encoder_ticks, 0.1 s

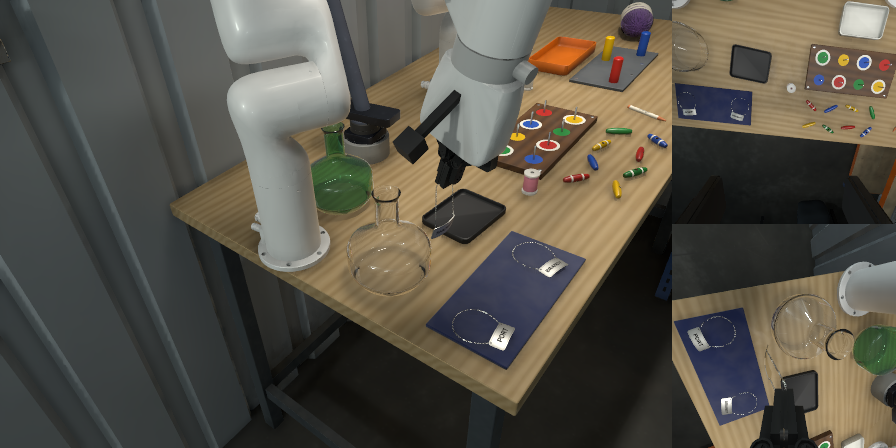R joints -37 -31 32 139 18 84 92, 334 -307 226, -26 8 -96, -92 28 27, 0. L joints 34 1 12 87 0 92 -134, 391 -11 401, 0 0 -100, 0 100 0, 89. Camera 567 -834 584, -50 62 -61, 82 57 -9
1626,1700,2417,3633,2249,3003,3092,0,2431,2064,2189,3037,2045,3092,523,89

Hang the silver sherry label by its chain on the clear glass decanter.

1626,1676,2385,3653,2232,3055,3064,0,2431,2064,2189,3037,2045,3092,523,89
